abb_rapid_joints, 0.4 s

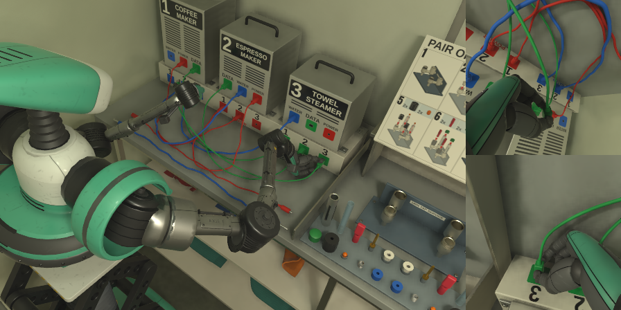R joints 59 37 -61 75 21 -71 -109, 675 -333 37, 83 -53 -17, -14 9 -99, 2, tips 16 36 124, 16 61 125, 7 45 62, -10 43 56, -22 42 51. L joints 44 2 -38 95 -31 -108 -72, 554 158 168, 37 92 -10, -54 30 79, 2, tips 15 -35 125, 15 -60 126, 7 -45 62, -10 -43 56, -22 -42 51. Torso joints 291. Base. Camera -239 -652 983, 57 41 -71, 62 -79 4
T_ROB_R: MoveAbsJ [58.8,36.6,-60.6,74.7,20.9,-71.0,-108.8], vmax, fine, tool0;
T_ROB_R: g_MoveTo 2.0;
T_ROB_R: Set_thumb [16.3,35.8,123.7];
T_ROB_R: Set_index [16.3,60.6,125.4];
T_ROB_R: Set_middle [6.8,45.0,62.5];
T_ROB_R: Set_ring [-10.3,43.1,56.0];
T_ROB_R: Set_little [-21.9,41.6,50.7];
T_ROB_L: MoveAbsJ [43.7,1.8,-38.4,95.5,-31.3,-107.8,-72.0], vmax, fine, tool0;
T_ROB_L: g_MoveTo 2.5;
T_ROB_L: Set_thumb [15.4,-34.9,124.6];
T_ROB_L: Set_index [15.4,-60.0,126.2];
T_ROB_L: Set_middle [6.8,-44.7,62.5];
T_ROB_L: Set_ring [-10.2,-43.2,56.0];
T_ROB_L: Set_little [-21.8,-41.8,50.9];
Set_torso [290.5];
Set_base [0.0,0.0,0.0];

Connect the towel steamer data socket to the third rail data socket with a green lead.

T_ROB_R: MoveAbsJ [58.6,37.3,-60.4,74.7,21.9,-68.6,-110.5], vmax, fine, tool0;
T_ROB_R: g_MoveTo 0.0;
T_ROB_R: Set_thumb [17.3,52.9,117.7];
T_ROB_R: Set_index [19.3,42.6,118.4];
T_ROB_R: Set_middle [6.8,44.6,63.0];
T_ROB_R: Set_ring [-10.7,42.6,55.7];
T_ROB_R: Set_little [-21.4,41.4,51.0];
T_ROB_L: MoveAbsJ [43.8,1.7,-38.4,95.1,-31.2,-107.6,-71.9], vmax, fine, tool0;
T_ROB_L: g_MoveTo 0.0;
T_ROB_L: Set_thumb [16.5,-44.8,121.6];
T_ROB_L: Set_index [16.7,-49.8,123.1];
T_ROB_L: Set_middle [6.8,-44.7,62.4];
T_ROB_L: Set_ring [-10.4,-43.5,55.8];
T_ROB_L: Set_little [-21.4,-41.8,50.9];
Set_base [0.2,0.0,0.0];
